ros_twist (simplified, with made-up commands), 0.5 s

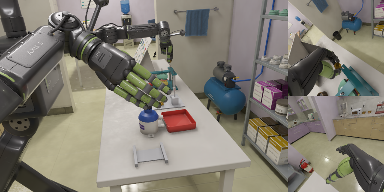R 419 -345 328, 73 18 -66, 24 -97 0, 96, tips 15 -12 123, 21 106 124, 4 106 125, -13 107 122, -28 104 102. L 651 487 151, 1 -2 -100, -34 -94 1, 18, tips 15 -30 124, 24 -64 125, 6 -63 125, -10 -43 56, -22 -42 51. Base. Camera 355 -784 497, 9 91 -41, 99 -13 -6

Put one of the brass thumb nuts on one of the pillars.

right_twist: {linear: {x: -0.001, y: 0.001, z: 0.001}, angular: {x: 0.00, y: 0.00, z: 0.00}}
right_gripper: {position: 0.096}
right_thumb: {thumb_x: 0.000, thumb_y: 0.000, thumb_z: 0.000}
right_index: {index_x: 0.000, index_y: 0.000, index_z: 0.000}
right_middle: {middle_x: 0.000, middle_y: 0.000, middle_z: 0.000}
right_ring: {ring_x: 0.000, ring_y: 0.000, ring_z: 0.000}
right_little: {little_x: 0.000, little_y: 0.000, little_z: 0.000}
left_twist: {linear: {x: 0.000, y: -0.002, z: -0.002}, angular: {x: 0.00, y: 0.00, z: 0.00}}
left_gripper: {position: 0.004}
left_thumb: {thumb_x: -0.002, thumb_y: 0.010, thumb_z: 0.002}
left_index: {index_x: 0.000, index_y: 0.000, index_z: 0.000}
left_middle: {middle_x: 0.000, middle_y: -0.005, middle_z: 0.002}
left_ring: {ring_x: 0.000, ring_y: 0.000, ring_z: 0.000}
left_little: {little_x: 0.000, little_y: 0.000, little_z: 0.000}
cmd_vel: {linear: {x: 0.000, y: 0.000}, angular: {z: 0.000}}
